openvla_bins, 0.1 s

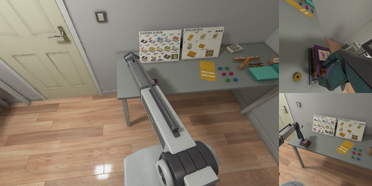R 32 -107 1056, 0 57 82, 85 44 -30, 34, tips 15 23 122, 24 72 123, 7 72 123, -9 31 78, -18 32 69. Base. Camera 864, 0 -57 -82

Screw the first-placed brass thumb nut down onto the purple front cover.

128 127 128 128 104 94 96 128 128 128 128 128 128 128 128 128 128 128 128 128 128 128 128 128 128
